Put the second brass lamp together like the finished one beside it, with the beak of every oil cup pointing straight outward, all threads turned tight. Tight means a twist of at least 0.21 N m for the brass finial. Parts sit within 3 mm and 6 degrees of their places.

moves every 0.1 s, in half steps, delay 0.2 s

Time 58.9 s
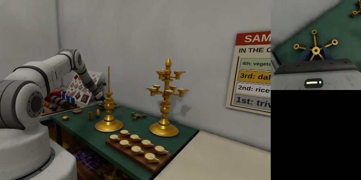C511 R454587520563576514522500402044e421502429

hold
hold
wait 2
R501480497
R502458492
R505428478500498500500
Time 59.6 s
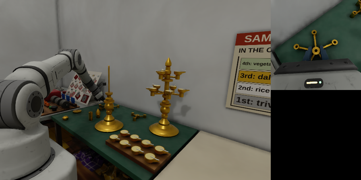C511 R454587520563576514522500402027e421501429

R506410461500496500500
R510402444500494500500
R513404430500494500500
R514408425500494500500
R513410423500492500500
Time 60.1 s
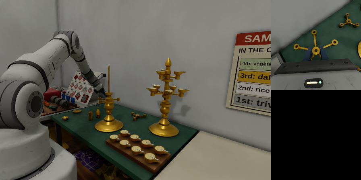C511 R456568511562577516526500403027e422482421

R515410422500492500500
R515410422500492500500
R515410422500492500500
R515412422499492498500
R516412419499492498500
